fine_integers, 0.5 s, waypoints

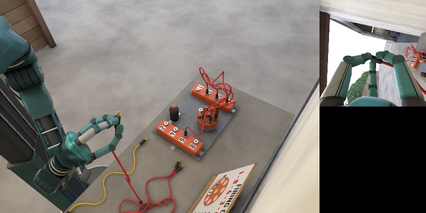R 393 -307 665, 89 42 18, 1 38 -93, 14, tips 0 -12 153, 15 9 153, -15 9 152. Base. Camera 493 -705 1180, 4 64 -77, 99 -15 -8
39262,-30727,66462,-10564,9546,-6500,1441,0,-1219,15272,1496,864,15256,-1476,852,15218,0,0,0

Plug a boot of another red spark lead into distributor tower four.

39258,-30723,66474,-10566,9550,-6497,0,0,-1196,15264,267,347,14699,-299,194,14586,-1,0,2
